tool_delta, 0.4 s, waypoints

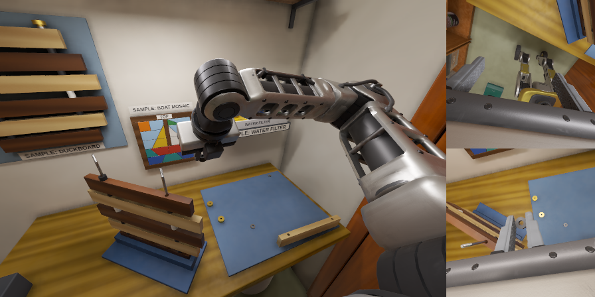R -52 198 331, -23 80 56, 92 -1 39, 17. L -340 134 38, 0 100 0, 85 0 53, 110. Base. Head -32 29. Camera 579, 0 48 88, 100 0 0

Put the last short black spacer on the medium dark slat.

R508405462506500492483 L500500500500500500500 B500500500
